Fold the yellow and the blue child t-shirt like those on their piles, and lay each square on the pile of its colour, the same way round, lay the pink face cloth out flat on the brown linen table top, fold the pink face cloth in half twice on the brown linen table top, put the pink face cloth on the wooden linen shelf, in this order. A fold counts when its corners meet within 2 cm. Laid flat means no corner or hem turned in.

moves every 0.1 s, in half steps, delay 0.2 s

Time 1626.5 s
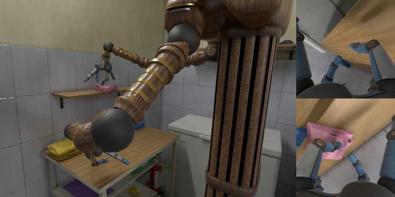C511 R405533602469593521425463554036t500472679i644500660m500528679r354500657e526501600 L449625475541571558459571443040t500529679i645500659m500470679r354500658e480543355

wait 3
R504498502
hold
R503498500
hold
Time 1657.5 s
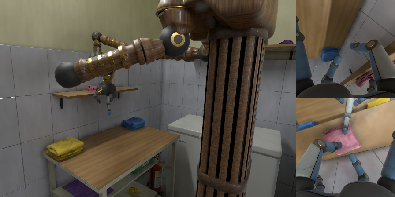C511 R402519597500600500401500513034t500473679i646500657m500527679r356500660e503477593 L421566566476585546411500454040t500529679i645500659m500470679r358500659e420512431

L518472484
L519478479r500499501
L521482478500502500500r499499500e497490487
L521486478r498500498e497490487
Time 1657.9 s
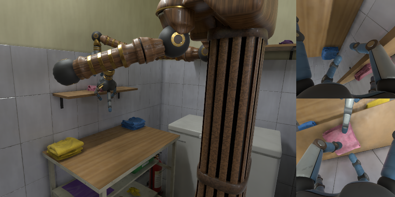C511 R402519597500600500401500513034t500473679i646500657m500527679r356500660e503477593 L424560563476586546411500454040t500529679i645500659m500470679r357501659e420510428

L521488475r497500498
L523488474
L525488473
L525490473
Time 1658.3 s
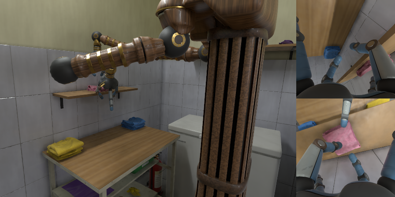C511 R402519597500600500401500513034t500473679i646500657m500527679r356500660e503477593 L428557557476585546411500454040t500529679i645500659m500470679r354500657e420508424

L525492470
L525492470
L525494470
L523496471
